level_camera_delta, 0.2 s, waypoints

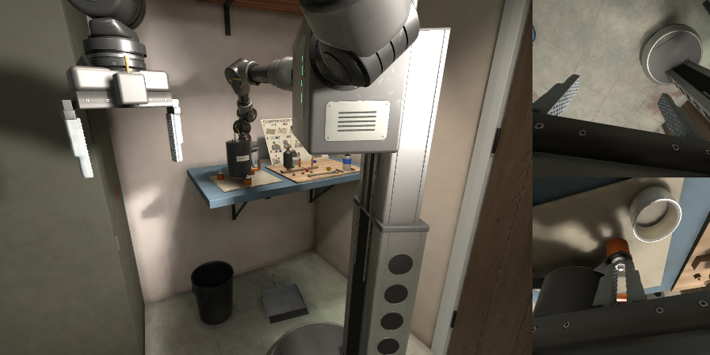R -86 301 1250, 22 89 -40, 88 -1 47, 13. L -191 73 352, 0 100 0, 74 0 68, 110. Base. Camera 356, -1 28 96, 100 3 0

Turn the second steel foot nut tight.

R500500499500514500487 L500500500 B500500500
